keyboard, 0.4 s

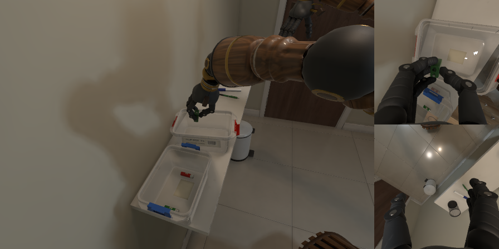R 442 317 904, 0 100 0, -92 0 -40, 126, tips 0 -75 145, 23 74 147, 0 74 147, -23 74 147. L 0 465 616, -29 92 24, 95 32 -6, 13, tips 0 14 145, 23 -7 145, 0 -16 147, -23 -6 145. Camera 1685, -6 64 76, 100 9 0

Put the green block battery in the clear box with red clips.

L> d15 f4 w17 k1 e6 l1 x13 thumb 0 3 2 middle 0 -3 1 ring 0 -1 1
